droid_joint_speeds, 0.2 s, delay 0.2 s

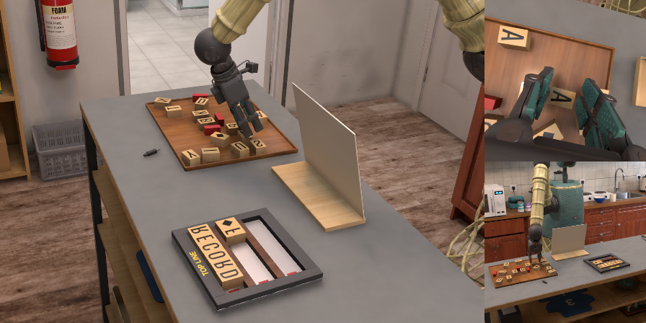R joints 142 18 -29 105 -3 -57 -17, 535 -557 58, -41 11 -91, 25 97 0, 45. Torso joints 585. Base. Camera 1303 589 752, -47 -72 -51, -85 53 4

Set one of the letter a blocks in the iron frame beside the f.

[-0.04, 0.01, 0.01, 0.00, 0.00, 0.04, 0.00, 0.60, 0.000, 0.000, 0.000, 0.00]
